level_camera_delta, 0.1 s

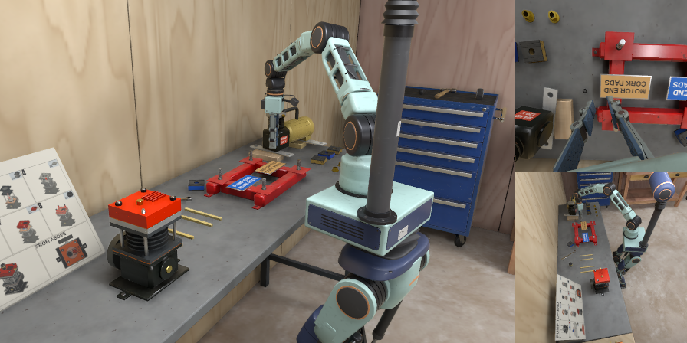R 71 483 1678, 0 100 0, -22 0 -98, 29. Base. Camera 605, 1 34 94, 100 -2 0

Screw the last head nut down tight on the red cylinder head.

R509505512500481500500 B500500500
